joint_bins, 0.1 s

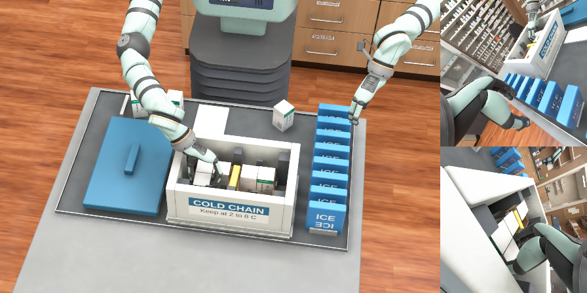R joints 75 22 -44 50 103 -75 -46, 644 -16 95, 33 0 -95, -1 100 -1, 37, tips 13 12 105, 18 62 105, 4 61 105. L joints 31 98 -19 115 113 -65 26, 449 356 201, -1 0 -100, -91 42 0, 48, tips 13 -9 105, 18 -69 106, 4 -70 106. Torso joints 277. Base. Camera 1768 199 1579, -64 -10 -76, -15 99 0

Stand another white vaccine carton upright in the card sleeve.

128 128 128 128 128 128 128 135 128 126 128 128 130 128 128 130 128 128 128 128 128 128 128 128 151 128 128 128 128 128 128 128 128 128 128 128 128 128
